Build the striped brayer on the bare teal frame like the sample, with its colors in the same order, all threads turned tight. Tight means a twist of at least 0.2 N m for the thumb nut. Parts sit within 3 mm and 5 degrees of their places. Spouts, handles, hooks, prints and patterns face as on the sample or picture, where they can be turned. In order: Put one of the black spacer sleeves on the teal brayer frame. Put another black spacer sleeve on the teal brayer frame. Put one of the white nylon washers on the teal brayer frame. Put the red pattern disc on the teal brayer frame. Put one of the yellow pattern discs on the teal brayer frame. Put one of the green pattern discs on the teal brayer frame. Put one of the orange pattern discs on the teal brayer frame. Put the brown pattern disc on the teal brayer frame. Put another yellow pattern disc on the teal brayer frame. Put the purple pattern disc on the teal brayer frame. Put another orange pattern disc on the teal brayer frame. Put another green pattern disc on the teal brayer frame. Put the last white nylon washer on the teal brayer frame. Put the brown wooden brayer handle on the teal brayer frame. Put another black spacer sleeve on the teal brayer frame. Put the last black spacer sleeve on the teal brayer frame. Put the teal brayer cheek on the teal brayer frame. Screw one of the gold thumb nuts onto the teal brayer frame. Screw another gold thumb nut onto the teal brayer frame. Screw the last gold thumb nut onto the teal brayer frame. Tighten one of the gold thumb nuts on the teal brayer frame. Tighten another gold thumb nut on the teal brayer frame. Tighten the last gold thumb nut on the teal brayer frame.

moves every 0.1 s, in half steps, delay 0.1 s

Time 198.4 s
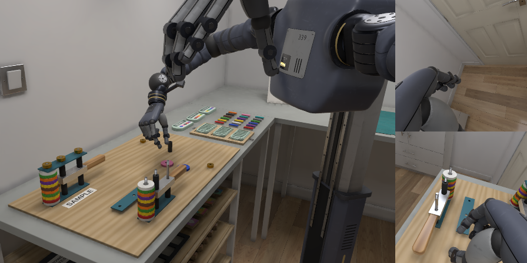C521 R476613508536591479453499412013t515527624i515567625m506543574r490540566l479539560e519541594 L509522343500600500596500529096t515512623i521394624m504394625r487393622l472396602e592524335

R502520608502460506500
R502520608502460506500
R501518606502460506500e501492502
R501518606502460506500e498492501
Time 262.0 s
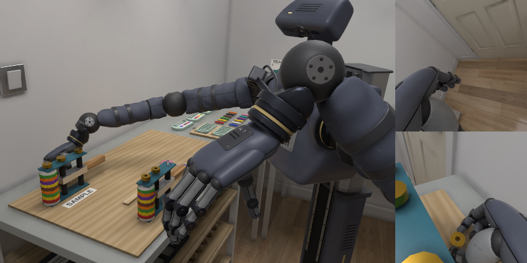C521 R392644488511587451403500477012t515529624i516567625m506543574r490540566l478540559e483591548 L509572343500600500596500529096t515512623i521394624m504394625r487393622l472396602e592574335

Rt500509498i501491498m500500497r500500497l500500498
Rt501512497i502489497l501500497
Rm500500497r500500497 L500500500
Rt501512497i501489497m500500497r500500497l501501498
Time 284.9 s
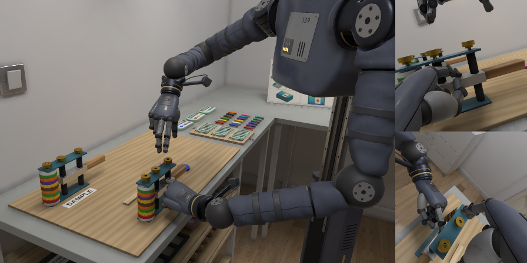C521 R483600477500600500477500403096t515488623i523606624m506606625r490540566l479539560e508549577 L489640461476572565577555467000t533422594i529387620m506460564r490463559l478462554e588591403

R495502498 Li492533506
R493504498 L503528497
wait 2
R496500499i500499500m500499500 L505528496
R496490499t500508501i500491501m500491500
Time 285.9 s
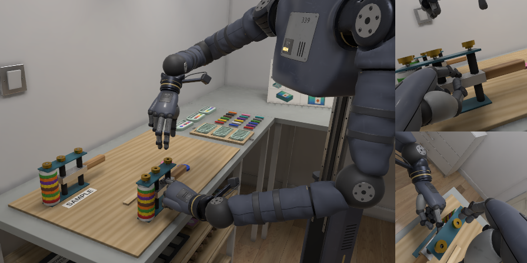C521 R483597476499600500479499402083t515497624i523594625m506596625r490540566l479539560e507548577 L489640461476572565577555467000t533422594i529388620m506460564r490463559l478462554e589591403

R496544499499478498500t500512500i500489500m500488500
R497538499500484500500t500512500i500489500m500488500
R497526499500482500500t500511500i500488500m500488500 L505528496
R497514499500454500500t500510500i500494500m500490500e479490482
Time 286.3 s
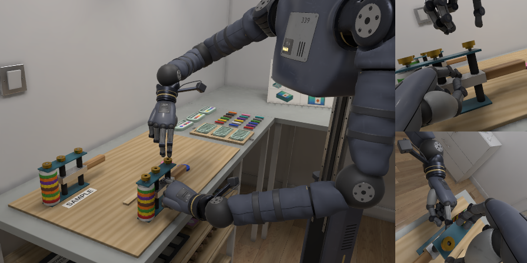C521 R483606476500600500495500400050t515514625i523578626m506579625r490540566l479539560e507549575 L489639461476572565577555467000t533422594i529389621m506460564r490463559l478462554e588591403

R496506499500424500500t500502500i500495500m500495500 Li493531506
R494502500500406500500t500503500m500497500 L504526494i493531506
R496502499500396500500
R497500497500390500500t500501500
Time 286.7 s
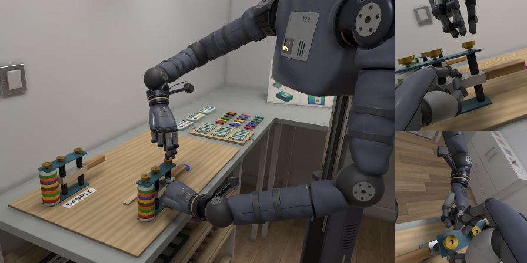C521 R483608477500600500541500409034t515521625i523569626m506570625r490540566l479539560e501548568 L489639460476572565577555467000t533422594i529389621m506460564r490463559l478462554e588590403

R499500496502390499500t500502500 L505528496
R497500499502390499500e453488408
R497500499502390499500e456476410 L505526496
R496500499500390500500
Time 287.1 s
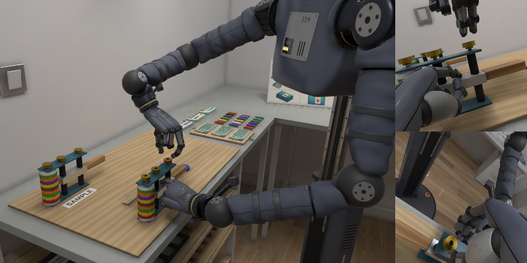C521 R483607476500600500594500466030t515524625i523569626m506569625r490540566l479539560e491548551 L489639460476572565577555467000t533422594i529389621m506460564r490463559l478462554e588591403

R496502499501390502500e471474419 L505526496
R497502499503390501500e471458423
R497502499503390501500e469438430
R497502499503390501500e472430433
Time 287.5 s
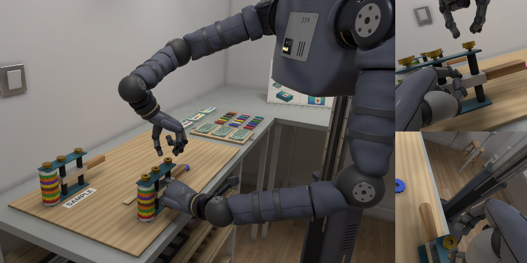C521 R483607476500600499590500544030t515524625i523569626m506569625r490540566l479539560e484541534 L489639460476573565577555467000t533422594i529390621m506460564r490463559l478462554e589591402

R496502499502392499500e479432442
R496500501502424499500
R498500501500466500500
hold
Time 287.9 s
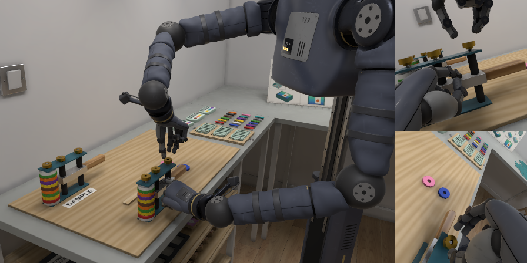C521 R483607476500600500539500592030t515524625i523569626m506569625r490540566l479539560e480529522 L489639460476573565577555467000t533422594i529389621m506460564r490463559l478462554e589591402

Li493531505
hold
R496508499
R495518498
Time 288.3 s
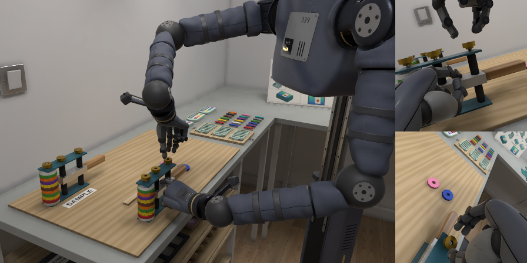C521 R483607476500600500535500594030t515524625i523569626m506569625r490540566l479539560e479529522 L489639460476573565577555467000t533422594i529390621m506460564r490463559l478462554e589591402

R495522498
R496520499
R498520501
R498518501
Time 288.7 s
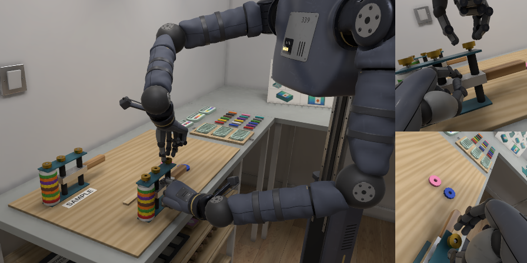C521 R482611476500600500535500593030t515524625i523569626m506569625r490540566l479539560e480531521 L489639460476573565577555467000t533422594i529390621m506460564r490463559l478462554e588591402

R497512499 Li494530505
hold
hold
Rt500502500i500497500m500498500
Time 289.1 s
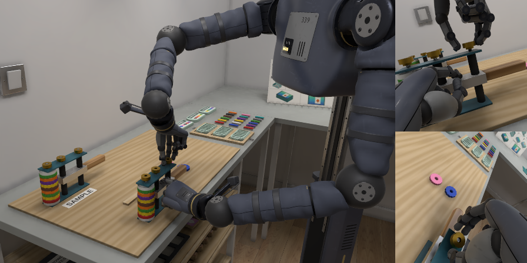C521 R482613476500600500536500593030t515524625i523569626m506569625r490540566l479539560e480532521 L489639460476573565577555467000t533422594i529390621m506460564r490463559l478462554e589591402

Rt500506500i500494500m500495500
Ri500494500
Rt500505500i500494500m500495500 Li493530505
Rt500505500i500498500m501500500
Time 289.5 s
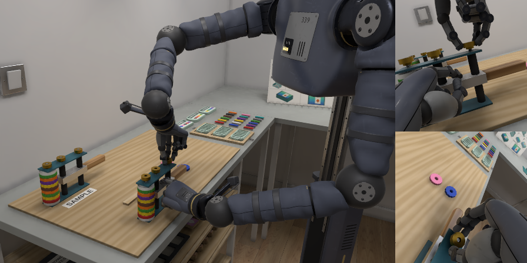C521 R482613476500600500536500593021t515529625i523564626m506565626r490540566l479539560e480532521 L489639460476573565577554467000t533422594i529390621m506460564r490463559l478462554e588591402

Rt500504499i500497499m500498499
Rt501509497i499495498m500495498r500500498l500501498
Rt501514495i499492497m500492497r500500497l501500497
Rr500500497l501500497 Li492530505
R497500499500502500500t501514496i499492498m500492497r500500497l501501497
R497500499500504500500r500500497l501501497
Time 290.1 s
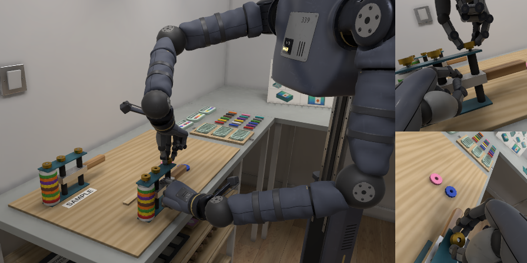C521 R482613476500600500536500593017t515531624i524562625m506565625r490540563l479539557e480532521 L489639460476573565577555467000t533422594i529390621m506460564r490463559l478462554e588591402

R497500499499514498500r500500497
R497500499499528498500r500500497l500500498e499500504
R497500499500556500500
R497500499500584500500t502514496r500501497l500500498
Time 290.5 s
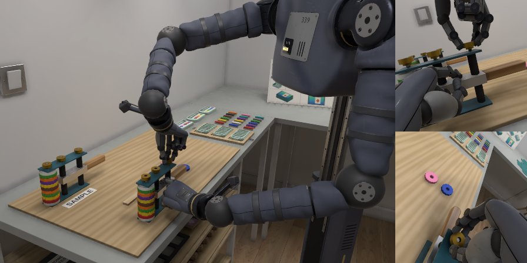C521 R482613476500600500545500589017t515531624i524562626m507565625r490540560l479540554e481533522 L489639460476573565577555467000t533422594i529390621m506460564r490463559l478462554e589591402

R497502499500600500500
R497500499499604498500e506514559
R497500499497606499500r500501499l500501499 L505526496
R497500499498606501500
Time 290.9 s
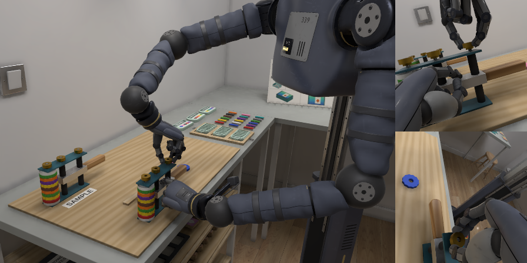C521 R482613476500600500591500541017t515531624i524562626m507565625r490541557l479540552e482536531 L489639460476573565577555467000t533422594i529390621m506460564r490463559l478462554e589591402

R497500499500606500500e517504585
R497500497500604500500r499501499l500501500 Li493529505
R497500497500604500500
R497500497498606501500e532496591
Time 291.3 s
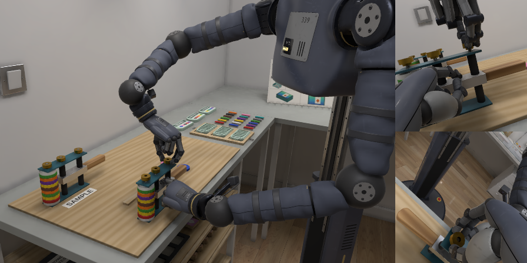C521 R483613476500600501594501465017t516531624i524562626m507564625r490542556l478541551e485538548 L489639460476573565577554467000t533422594i528390621m506460564r490463559l478462554e589590402

R497500497498604501500
R497500497498598501500
R495502498498592501500e526482555
R495502498498582501500
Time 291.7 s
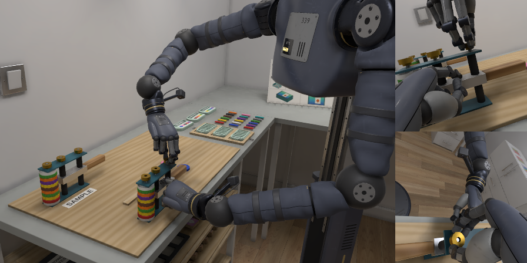C521 R483613477500600501545501411017t516531624i524562626m507564625r489542556l478542551e492536565 L489639460476573565577554467000t533422594i528390621m506460564r490463559l478462554e589591402

R497500497499576498500e530512536
R497500497499574498500e546550535
R497500497500576500500e561576527
R495500498500580500500e563582516
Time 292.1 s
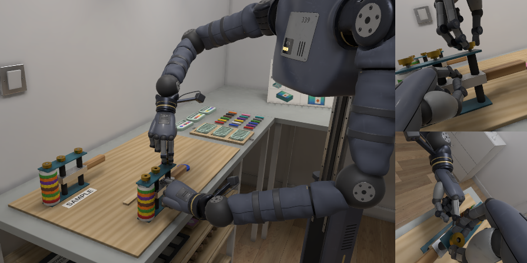C521 R483613476500600501496501400017t516530624i524561626m507564625r489542556l478542551e499539573 L489639460476573565577554467000t533422594i529390621m506460564r490463559l478462554e588591402

R495500498500588500500 Li494529506
R495500498501596502500
R495500498501604502500 L505526496
R493500498501606502500
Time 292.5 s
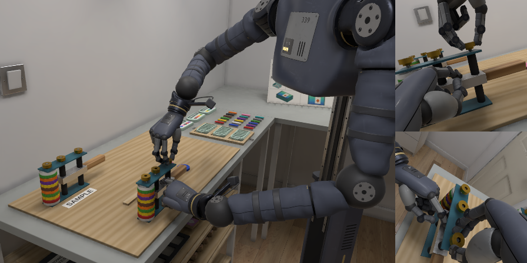C521 R483613476501600500433501426017t516530624i524561626m507564625r489542556l478542551e511555574 L489639460476573565577554467000t533422594i529390621m506460564r490463559l478462554e589591402

R493500498500608500500 Li493528505
R496500499500606500500e524576405
R496500499503592501500
R496500499504570501500
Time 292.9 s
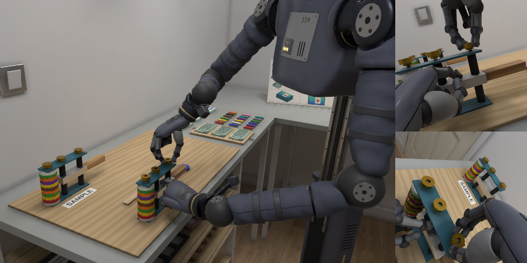C521 R483613476500600498400500493017t515530625i524561626m507563625r489542556l478542551e518572559 L489639460476573565577554467000t533422594i529390622m506460564r490463559l478462554e589591402

R497500499504542499500
R496500501502518499500
hold
hold
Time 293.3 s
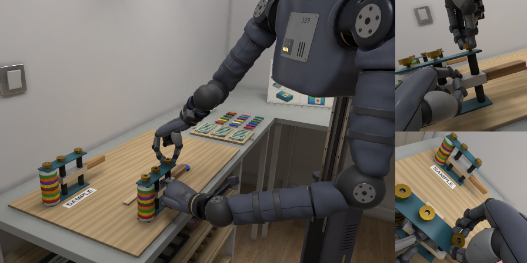C521 R483613476500600499404500527017t515530625i524561626m507563625r489542556l478542551e520578548 L489639460476573565577554467000t533422594i529390622m506460564r490463559l478462554e589591402

R497500499502498499500t502513496i499495498m499495498r500501500 Li493527504
R496498499502494499500t501505499i499498499m500498499
R496496499502480499500t500499500i500501500m500501500r500499500
R496494501502462499500t500498500i500502500m501502500r500499500 Li494528505
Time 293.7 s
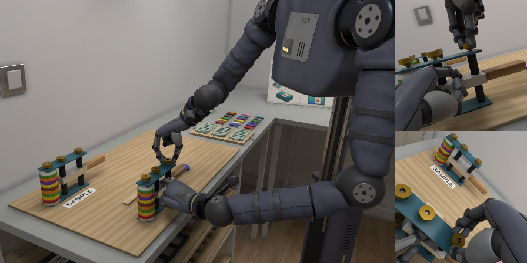C521 R483613476500600500403500526018t515529625i524561625m506563625r490543556l478542551e520578549 L489639460476573565577554467000t533422594i529390621m506460564r490463559l478462554e589591402

R498496501502432499500t500498500i500503500m500503500e478454569
R498500501501406497500t500497499i500505500m500505500
R498502501501394497500i500506500r500499502l500499501
R501504502499390498500t499498499m500502500r500499506l501498505e470414583 Li493528505
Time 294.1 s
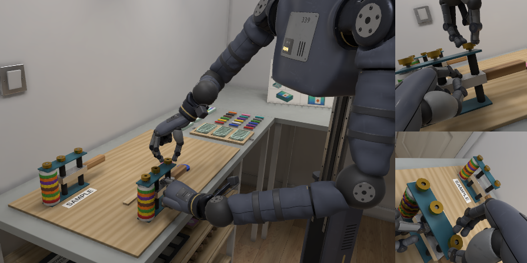C521 R482612476499600500400499490024t516526625i524563625m507566625r490542556l478542551e516570561 L489639460477573565577554467000t533422594i529390621m506460564r490463559l478462554e588590402

R502502499499392498500t499500500l500499504
R500502500499394498500
R498502501499404498500r500500502l500500502
R496502501499416498500r500500502e455432503
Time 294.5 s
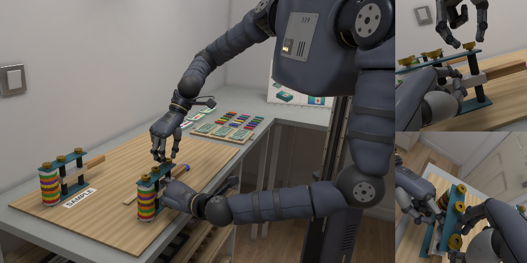C521 R483612476500600501444501417030t515524624i524569625m506569625r490541562l478540555e509553574 L489639460476573564577554467000t533422594i529390621m506460564r490463559l478462554e589591402

R498502501499422498500r500500502
R496502499499424498500r500500502l501500502
R497502499499424498500r500500502
R497502499499422498500 Li493528506
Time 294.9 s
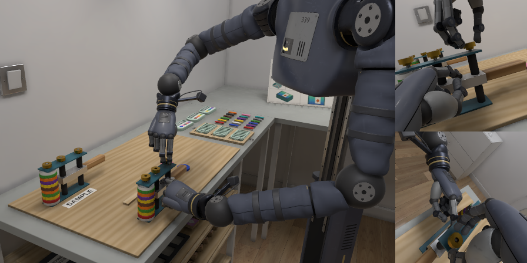C521 R482612476499600501499501400030t515524624i524569625m506569625r490541564l478540557e500541573 L489639460476573564577554467000t533422594i529390621m506460564r490463559l478462554e589590402

R497502499499414498500l500499501
R497500499499404498500
R497500499500396500500
R497500497500394500500 Li493528505
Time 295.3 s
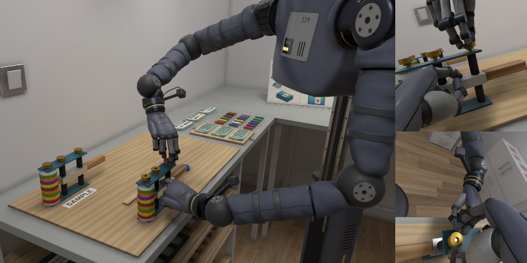C521 R482612476500600500558500418030t515524624i524569625m506569625r490541566l478539559e494542563 L489639460476573564577554467000t533422594i529390621m506460564r490463559l478462554e589590402

R497502499502392499500e461496406
R497502499502390499500
R497502499501390502500e471486406
R498502501501392502500e476478413
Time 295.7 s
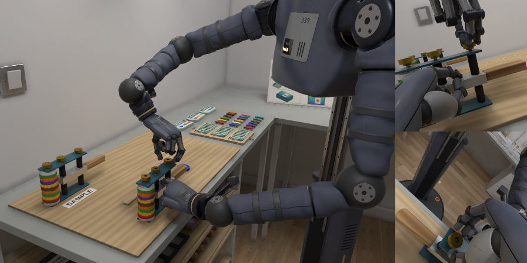C521 R482612476500600499599500483030t515524624i524569625m506569625r490541566l478539559e486542545 L489639460476573565577554467000t533422594i529390621m506460564r490463559l478462554e589591402

R496502501503392501500
R496502501503392501500
R497502499502392499500e491478444
R497502499502398499500e489468451
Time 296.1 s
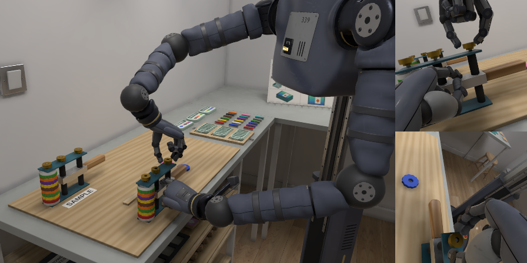C521 R482612476500600499587500550030t515524624i524569625m506569625r490541566l478539559e482538529 L489639460476573565577554467000t533422594i529390621m506460564r490463559l478462554e589590402

R496500499501436502500
R497500499500476500500
hold
hold
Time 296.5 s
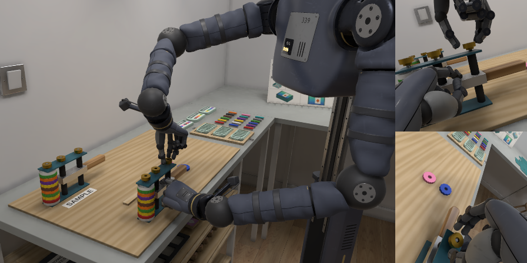C521 R482612476500600500544500590030t515524624i524569625m506569625r490541566l478539559e481534523 L489639460476573565577554467000t533422594i529390621m506460564r490463559l478462554e589591402

R498506501t500504500i500496500m500496500 Li493528504
R498510501t500505500i500495500m500495500
R496510501500502500500i500495500m500495500
R496504501500506500500t500504500i500495500m500495500
